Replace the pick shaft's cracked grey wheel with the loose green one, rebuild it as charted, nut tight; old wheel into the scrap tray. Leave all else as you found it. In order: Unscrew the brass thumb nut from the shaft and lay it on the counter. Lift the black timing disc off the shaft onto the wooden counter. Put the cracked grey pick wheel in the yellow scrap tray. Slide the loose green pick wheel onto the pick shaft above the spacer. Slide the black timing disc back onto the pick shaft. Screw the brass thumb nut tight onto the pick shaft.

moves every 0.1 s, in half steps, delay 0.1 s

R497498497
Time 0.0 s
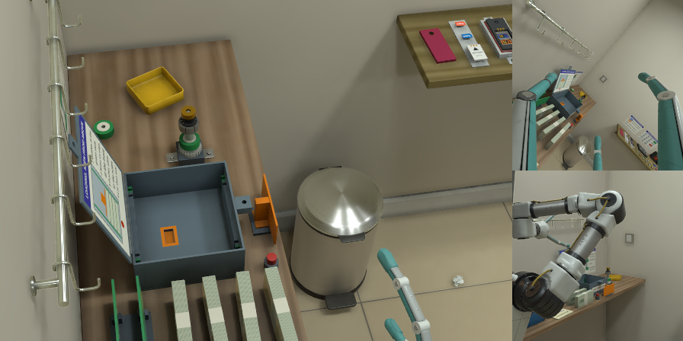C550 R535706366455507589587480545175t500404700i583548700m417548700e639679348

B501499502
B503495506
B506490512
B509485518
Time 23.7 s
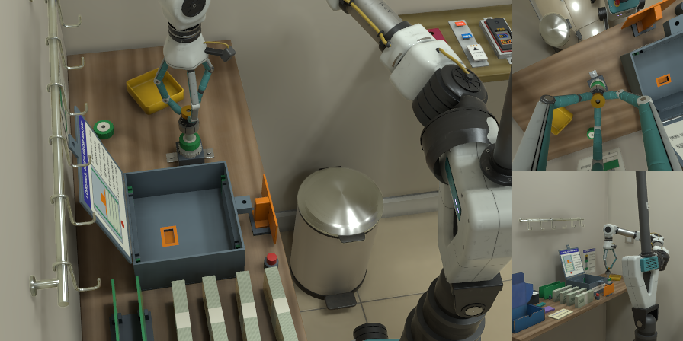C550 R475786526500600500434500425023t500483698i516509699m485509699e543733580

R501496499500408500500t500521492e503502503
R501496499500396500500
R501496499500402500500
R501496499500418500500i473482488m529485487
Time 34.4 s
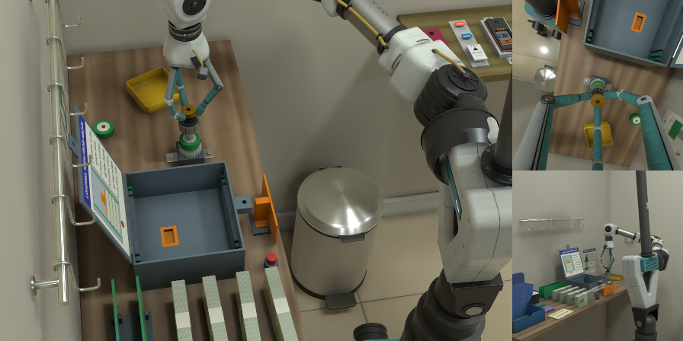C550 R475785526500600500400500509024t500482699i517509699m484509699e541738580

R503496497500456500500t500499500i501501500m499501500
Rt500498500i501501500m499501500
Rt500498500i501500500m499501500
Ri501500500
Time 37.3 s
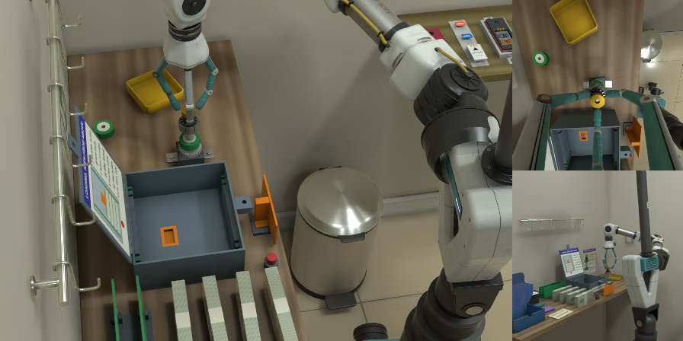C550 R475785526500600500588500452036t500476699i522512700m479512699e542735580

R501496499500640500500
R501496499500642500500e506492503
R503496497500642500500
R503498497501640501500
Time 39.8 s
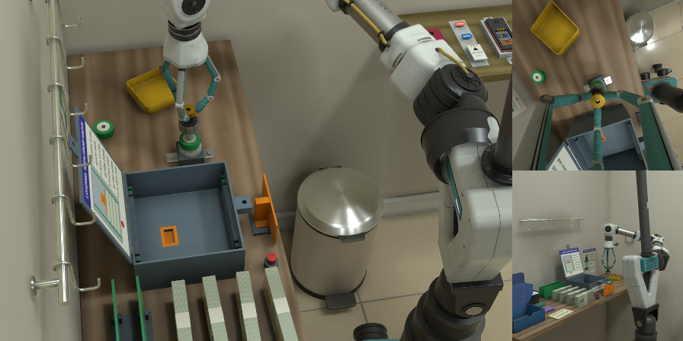C550 R475785526500600500576500435025t500481698i516509699m484509699e542734580

R504496499501358499500i487493496m512493496
R501496499501360499500e501502501
R501496499500360500500
R503496497500360500500
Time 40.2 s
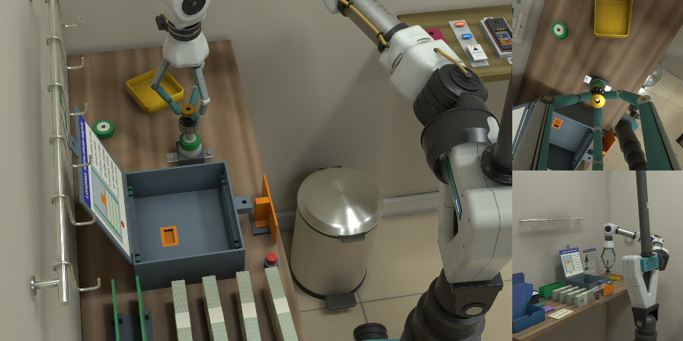C550 R475784526500600500599500513025t500481698i517508699m484510699e542735579

R503498497500360500500
R503498497500360500500
R501496499500358500500e503504503
R503496497500358500500
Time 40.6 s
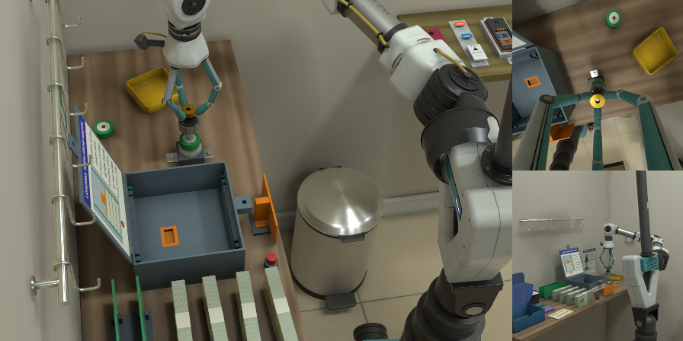C550 R475785526500600500557500582024t500481699i517508699m484510699e542736579

R503496497500360500500
R503496497500360500500i486494496
R501496499500360500500
R501496499500358500500e503504503
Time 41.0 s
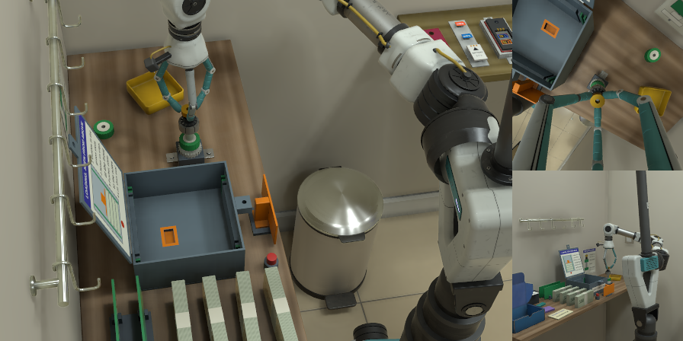C550 R475784526500600500468500595024t500481699i517509699m484510699e541737579

R501494499500360500500
R503494497500360500500
R503494497500360500500
R503496497501364499500
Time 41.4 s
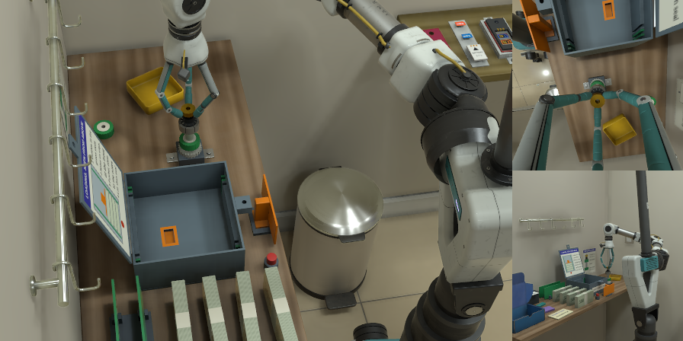C550 R475784526500600500408500540024t500481699i516509699m484509699e541737579

R503494497500388500500e500500500
R503494497500420500500
R503494500500456500500
hold
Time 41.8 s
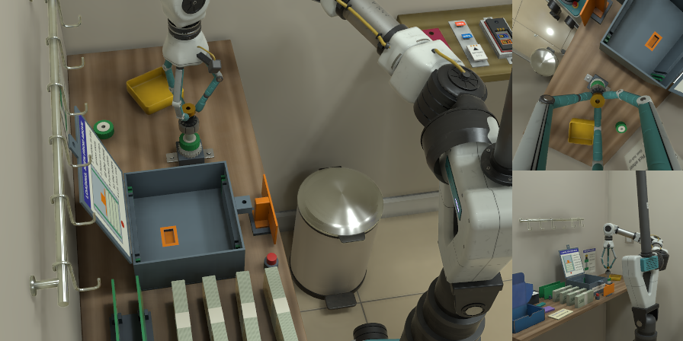C550 R475784526500600500403500477024t500481699i516509699m484509699e541737579

R501496499
hold
hold
R503478497501510501500
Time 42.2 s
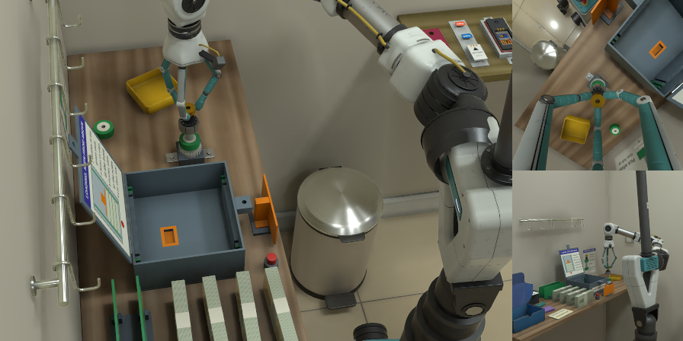C550 R475784526500600500407500464024t500481699i517509699m484510699e541737579

R500460497501520501500
R484450496500528500500
R460460494500530500500
R428482493500532500500
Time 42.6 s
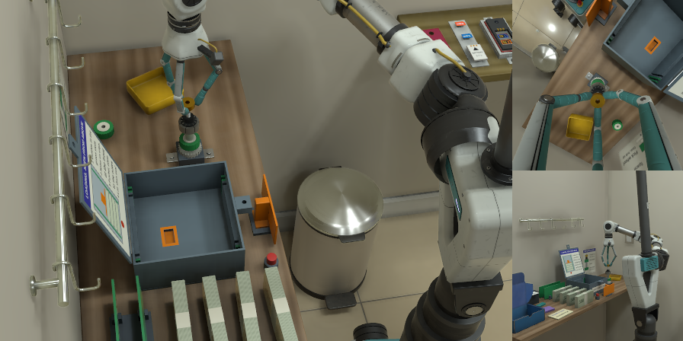C550 R474779526500600500404500472024t500481699i516509699m484510699e540735578

R404508491500532500500
R402544493501532501500
R414576493501532501500i486493494m511492496
R436602496501532501500
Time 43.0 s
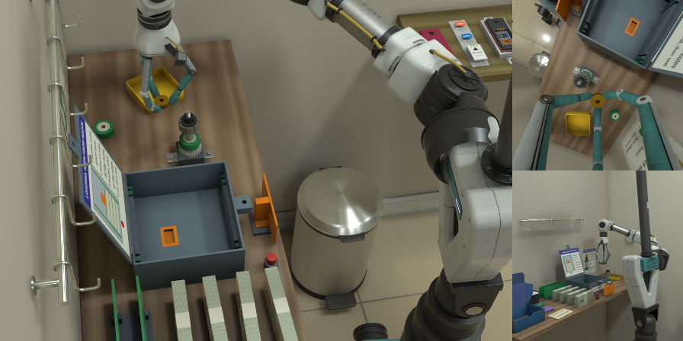C550 R462778525500600500401500489024t500481699i516509699m484510699e531734570

R458614497500532503500
R477620500500532503500e494546503
R490618499500532503500
R497602500500528503500i487494496m513494496
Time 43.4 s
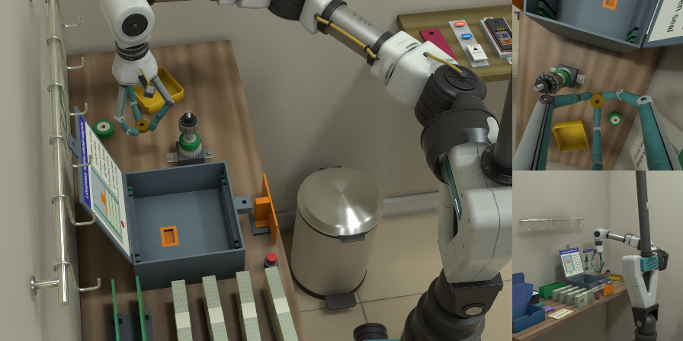C550 R451798525501600500401500510024t500481699i516509698m483509699e527741567

R501582499500522500500
R501554499
R503532497500506500500t500506499i490495497m509495497
R503516497t500502500i497498499m503498499
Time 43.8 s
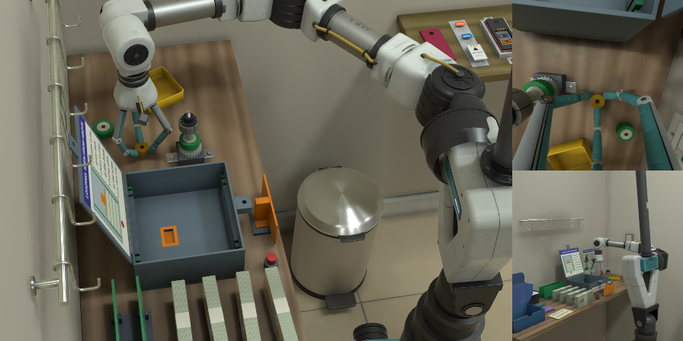C550 R450814525500600500403500524024t500481699i516509699m483509699e527747568

R503506497t500499500i501500500m499500500
Ri501501500m499501500
Rt500499500
hold
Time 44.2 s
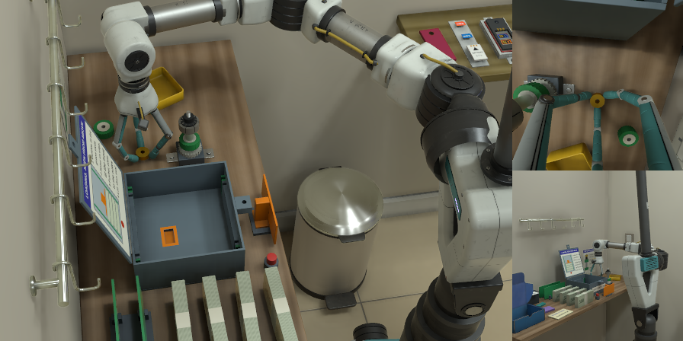C550 R450817525500600500403500525028t500480699i517509699m482510699e528748569

hold
R503482497t500499500i501501500m499501500
R503462497
R504426499
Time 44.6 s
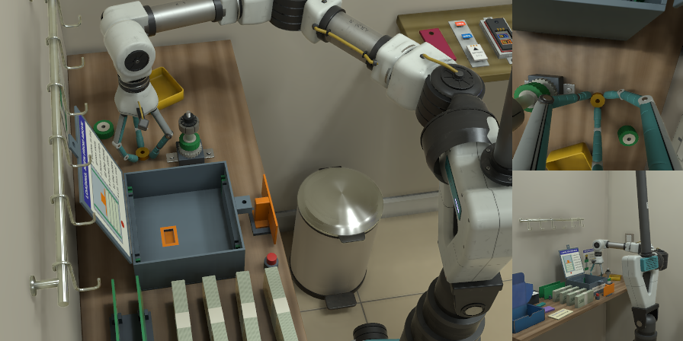C550 R450816525500600500403500525029t500479699i518510699m481510699e528748569

R507396499t500498500i502501500m499501500
R517374497m498501500
R530366499t500501500i499500500m501499500
R555374499t500504499i495497499m505497499
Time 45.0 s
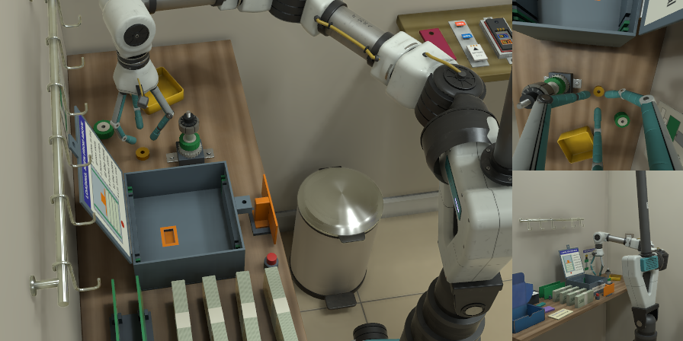C550 R451799525500600500403500525034t500477699i520512699m480512699e528743568

R578390502t500501500i499499500m501500500e538460530
R605426503500500500500t500502500i498499500m502499500
R615462504t500499501i502501501m499501501
R596504503
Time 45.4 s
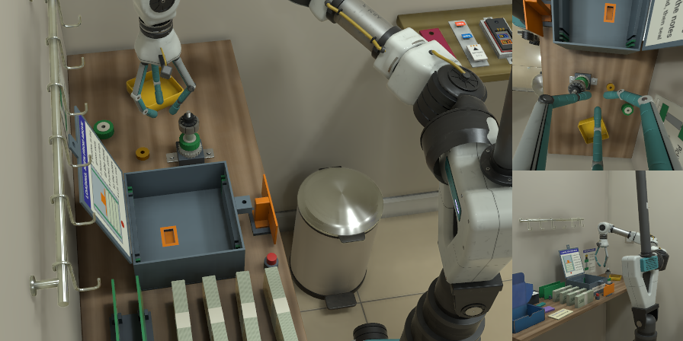C550 R465782525499600500403499525027t500480699i517510699m483510699e533735573

R564532502t500501500i499500500m501500500
R530544499t500504499i495497499m505497499
R511538497t500502500i499499500m501499500
R504522496
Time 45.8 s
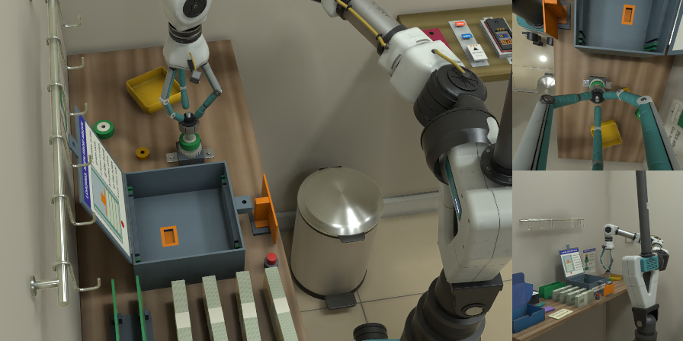C550 R475786526499600500403499525025t500481699i516510699m484510699e541738580

R503510497
hold
R501498499t500503500i498499500m502499500
Rt500505500i496498500m504498500
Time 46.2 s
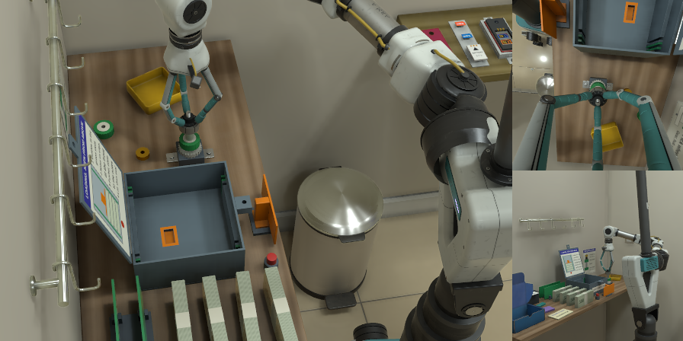C550 R475789526500600500403500525025t500481700i517509699m484509699e542740580

Rt500505500i496498500m504498500
Rt500501500i499500500m501500500
Rt500504498i495497498m506497498
Rt500508497i489493496m511493496
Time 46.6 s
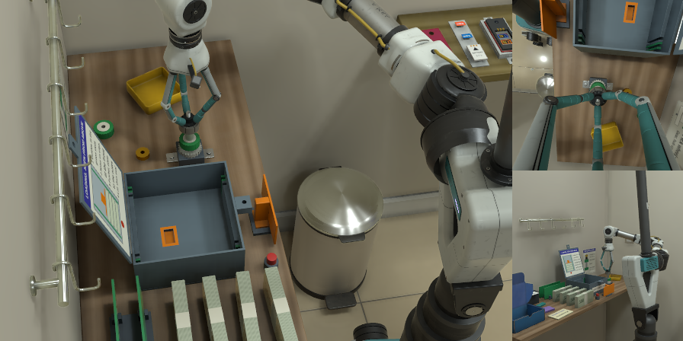C550 R475789526500600500403500525019t500485700i514508700m486508700e542740580

Rt500510496i487492494m513492494
Ri487492495
Ri488493495
hold
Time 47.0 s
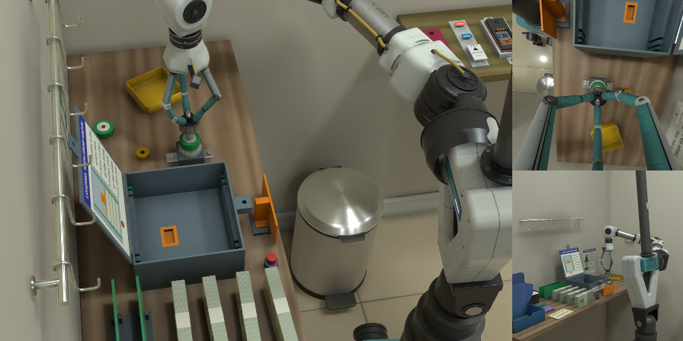C550 R475789526500600500403500525016t500486698i513507699m487507699e542740580

Rm512493496
hold
R503496497
R503484497
R503468497
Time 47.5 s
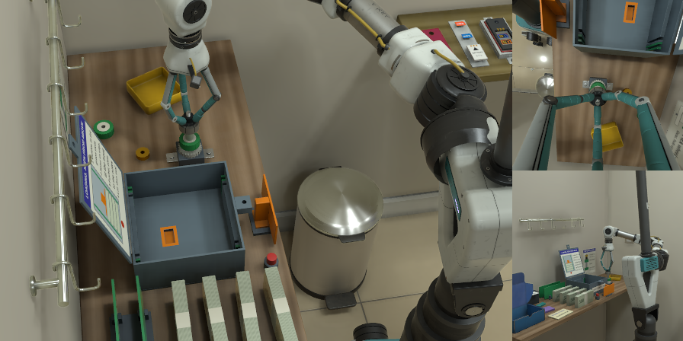C550 R475789526500600500403500525016t500487698i512508699m487507699e542740580

R501444499
R504430501
R508434517i489492495m513493495e506478500
R517452537e525476514
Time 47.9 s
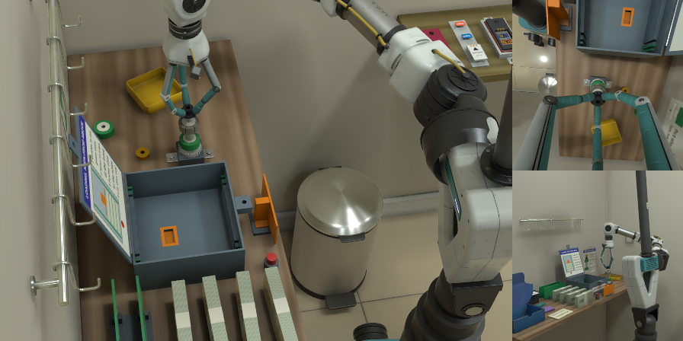C550 R475782526500600500403500525016t500487698i512508699m487507699e541737579

R528480571e555488535
R537506593e571506548
R537542599e578528550
R534574588
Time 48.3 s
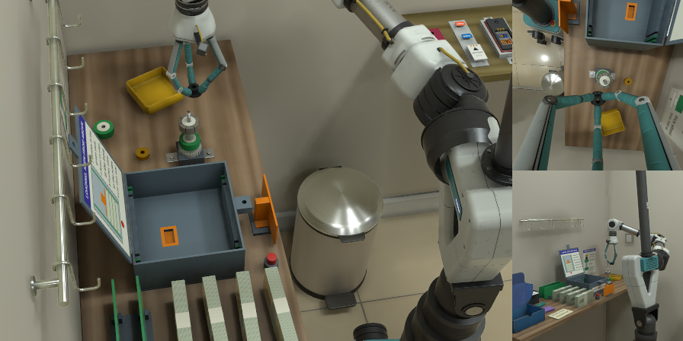C550 R478776534500600500403500525016t500487698i513507698m487508699e548734583

R525600565
R520614545
R513622524
R507620513
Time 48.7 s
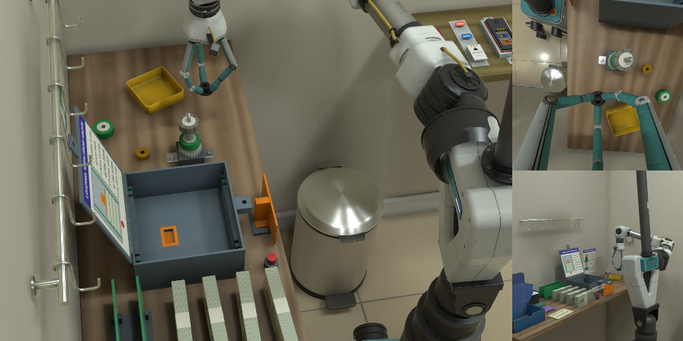C550 R483792549500600500403500525016t500487698i513507698m487508699e559742590

R504604504
R503584500
R503556497
R503534497t500506499i491494497m510495497
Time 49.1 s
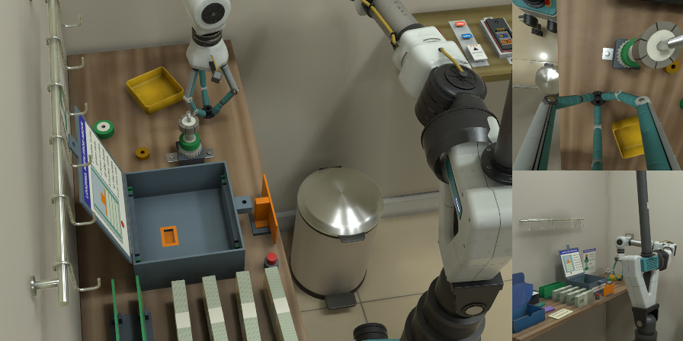C550 R484810551500600500403500525016t500487698i513507698m487508699e563747592

R503516497t500502499i497498499m503498499
Rt500499500i501500500m499500500
Ri501501500m499501500
R501498499
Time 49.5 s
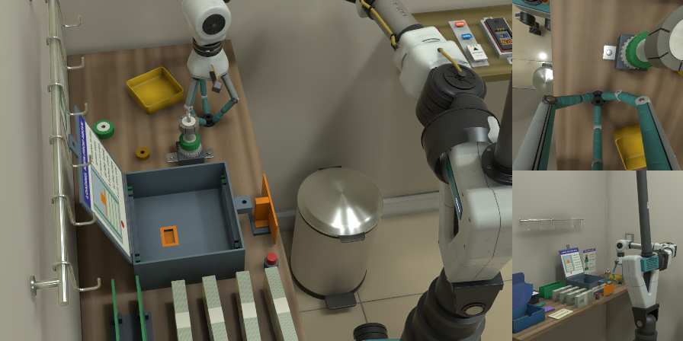C550 R484816551500600500403500525017t500486699i513508699m487508699e563748592

hold
hold
R503482497501500501500t500498500i501500500m499500500
R503464497501500504500
R503430494503500508500
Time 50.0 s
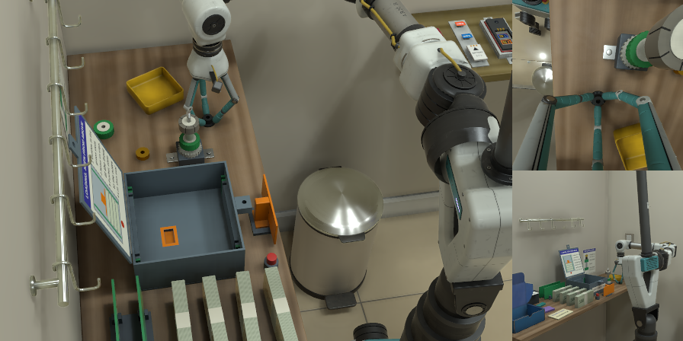C550 R484816551500600500403500525020t500485699i515509699m486509699e563748592

R503402492506500511500t500498500i501501500m499501500
R501378484508500514500i501501500m498501500
R497368472508500514500t500496500i503502500m497502500
R492372452507500516500t500491500i508504500m493504500e469460486
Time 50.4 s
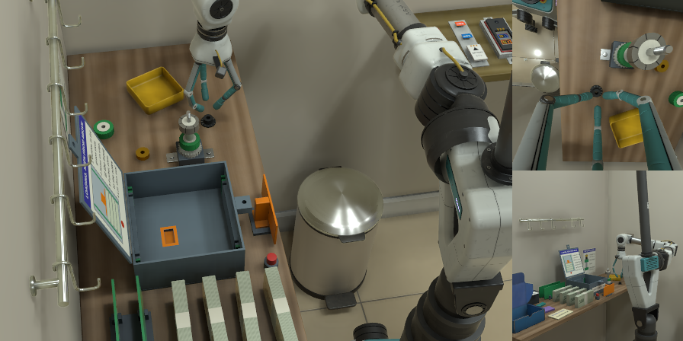C550 R484802551494600503403493525024t500482699i516509699m484509699e564745592

R483386429507500516500t500487501i511506501m489506501
R475416407507500513500m491505500
R468446391506500511500
R470486400504500507500
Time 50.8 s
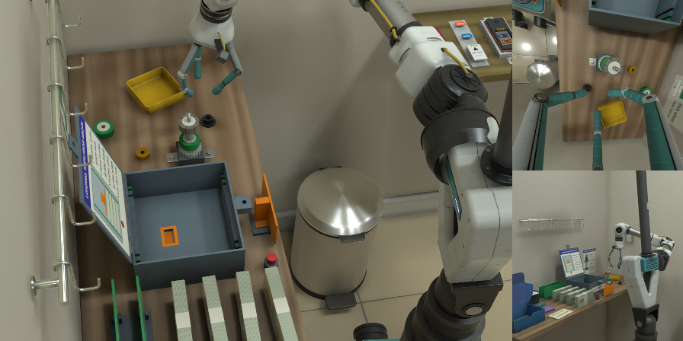C550 R480782541485599507405483524049t500469700i526515700m473515700e557738589

R477520421
R489552455
R497570480t500502500i499500500m502499501
R500564494t500504499i494497498m505497499
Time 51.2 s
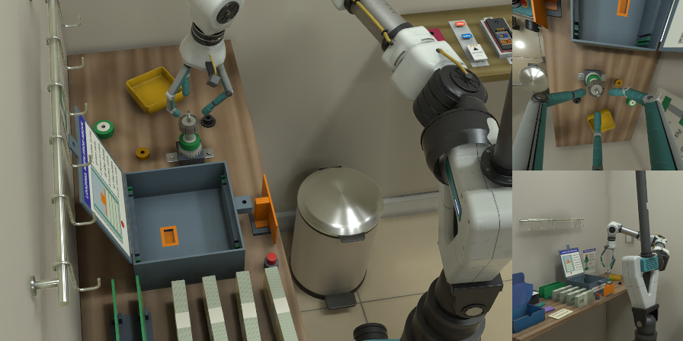C550 R476783526482598509405480524051t500468700i528516700m472516699e546736583

R503548497t500501500i499500500m501499500
R503524497
R503510497
Ri501500500
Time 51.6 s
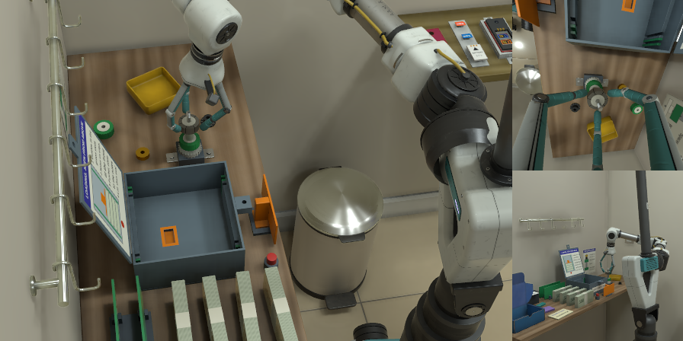C550 R475793526482598509405480524047t500470700i526515700m474515699e547740584

Rt500503500i497498500m502499500
Rt500505500i495497500m504498500
Rt500505500i495497500m504498500
Rt500505500i496498500m504498500
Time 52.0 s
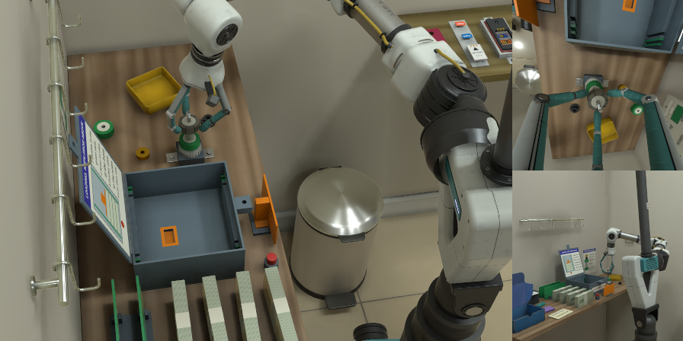C550 R475793526482598509405480524042t500472700i523514700m476514699e547740584

Rt500503499i495497498m504498499
Rt500507497i489494496m510494497
Rt500512496i484490494m516491495
hold
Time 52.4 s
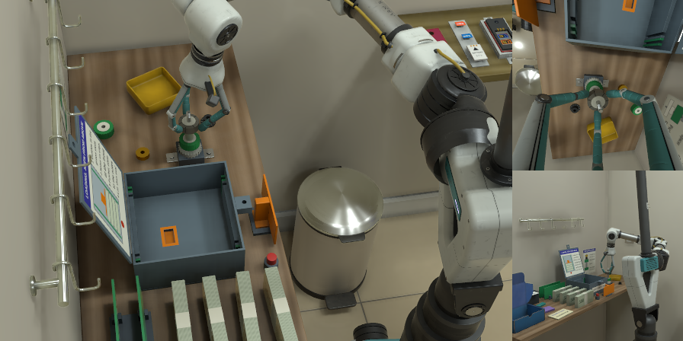C550 R475793526482598509405480524038t500474699i521513699m477513699e547740584

hold
hold
R501486499
R503474497
R503452497
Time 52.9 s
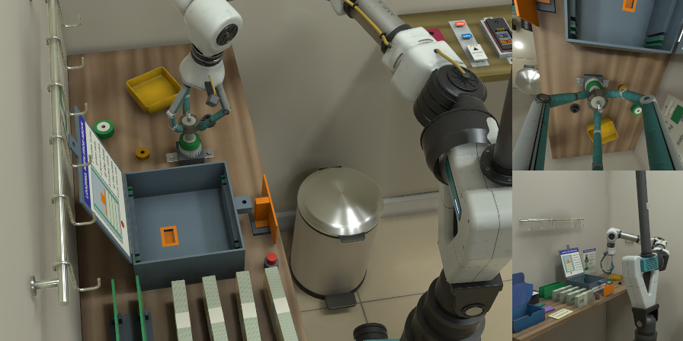C550 R475793526482598509405480524037t500475699i521512699m478513699e547740584

R503438497e499478496
R501426499e496474493
R500426503501500501500e497470494
R493438518
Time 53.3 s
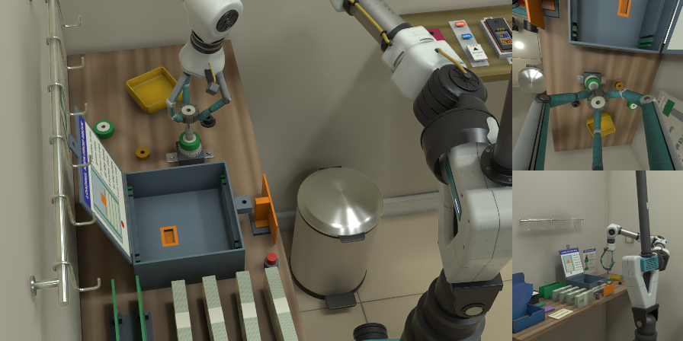C550 R475784526481598509405480524037t500475699i521512699m478513699e546736583

R480454542
R466474576503500503500
R453490603503500506500
R447508620504500507500
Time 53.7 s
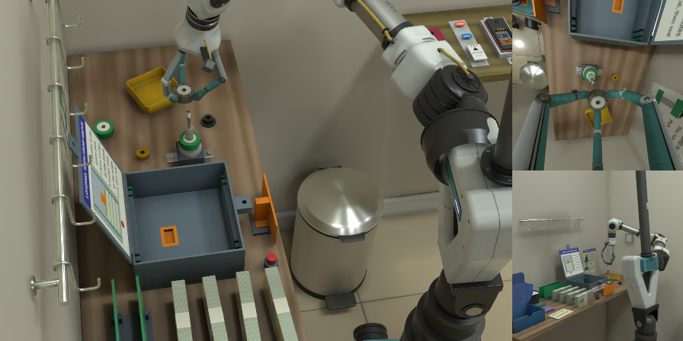C550 R472776532481598509405479524037t500475699i521512699m478513699e547734583

R446520624504500507500
R446536622
R448550614
R453574603
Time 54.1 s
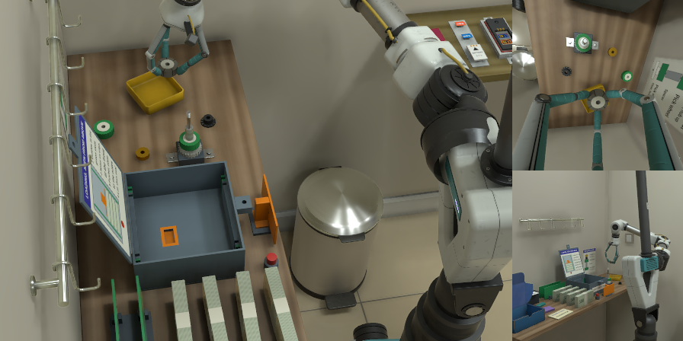C550 R462779553478597511406476523037t500475699i521512699m478513699e552737586

R462594586e513526510
R472614562500500500500
R482622541497500497500
R491616520497500494500
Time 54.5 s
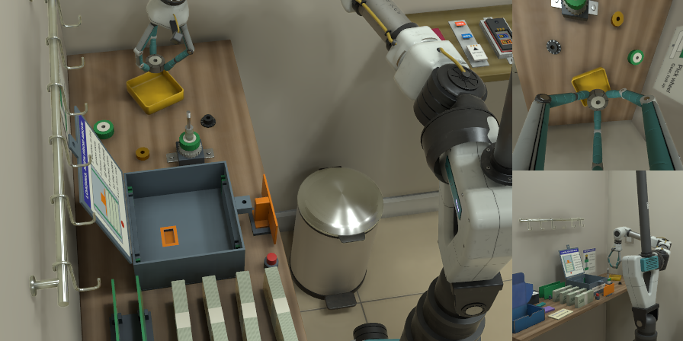C550 R454794569478597511406476523037t500475699i521512699m478513699e554742588

R496598507497500494500
R501566499
R503540497t500508498i489493497m512494496
R503518497t500503499i496498499m504498499
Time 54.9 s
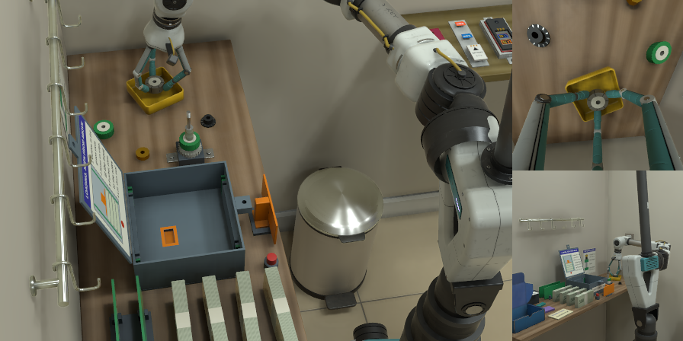C550 R453811572481598509405480524037t500475699i521512699m478513699e553747588

R503506497t500499500i501500500m499500500
Rt500499500i501501500m499501500
R503498497t500498500i501501500m499501500
Rt500498500i501501500m498501500
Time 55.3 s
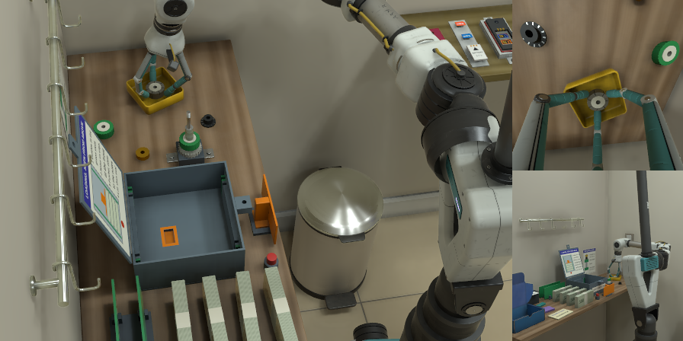C550 R453815572481598509405479524041t500473699i523513699m476513699e554748588

hold
Rm499500500
R503494497t500497500i502501500m498501500
R503482497
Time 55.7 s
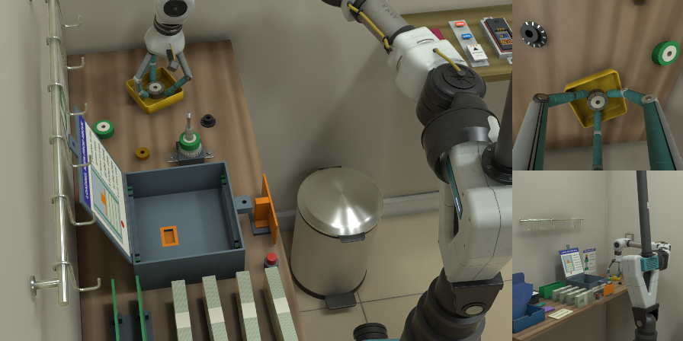C550 R453815572481598509405479524044t500472699i524514699m475514699e554748588

R503466497t500497500m499501500
R499444493t500499500i502501500
R489430483t500497501i504502500m498502500
R468438459499502499500i504502500m497502500
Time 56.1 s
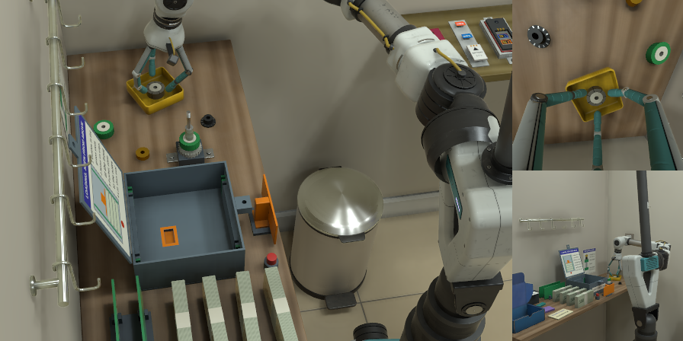C550 R453809572481598509405479524049t500469699i526515700m473515699e554747588

R445456433499502496500
R424476409497504494500t500499500
R415488398497504492500e390482418
R415496398496504490500
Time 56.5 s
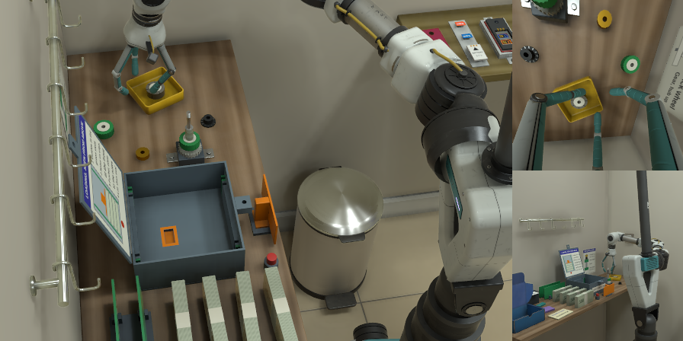C550 R443803561484598508405482526055t500466700i529517700m470517699e543744581

R421502404496504490500
R435512421494504492500
R453522442494506492500
R473530467496506493500
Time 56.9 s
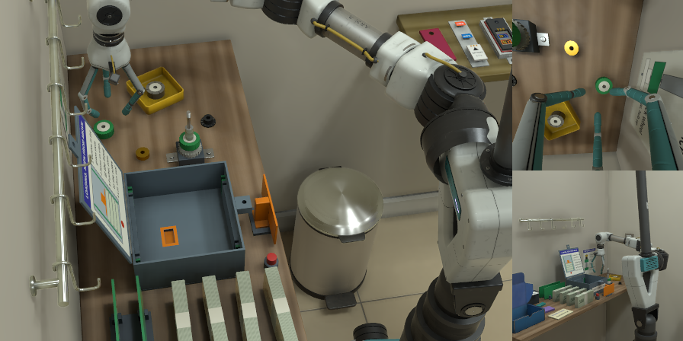C550 R430804545491599505405489528056t500466700i530517700m470517699e525741565

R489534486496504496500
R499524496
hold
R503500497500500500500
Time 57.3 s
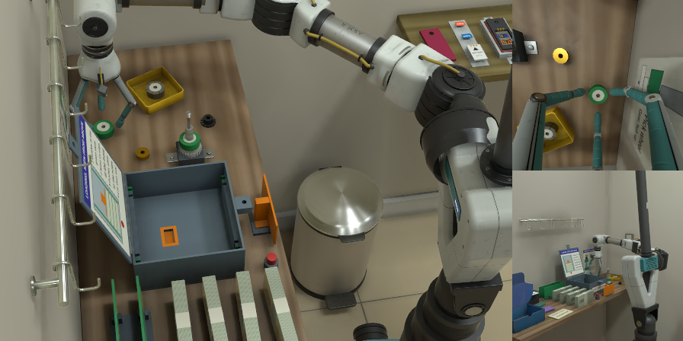C550 R428810542494600503405493531056t500466700i530517700m470517699e520744560

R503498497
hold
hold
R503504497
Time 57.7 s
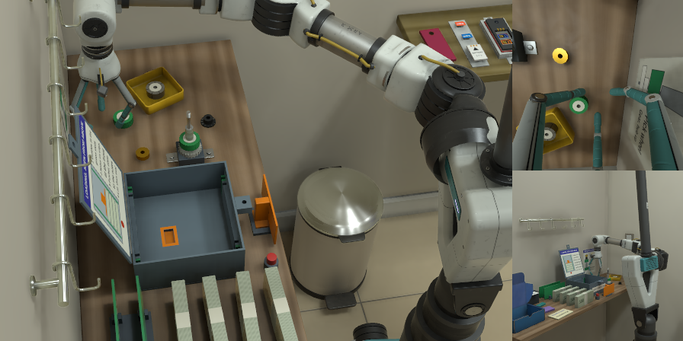C550 R428810542494600503405493531056t500466700i530517700m470517699e520744559

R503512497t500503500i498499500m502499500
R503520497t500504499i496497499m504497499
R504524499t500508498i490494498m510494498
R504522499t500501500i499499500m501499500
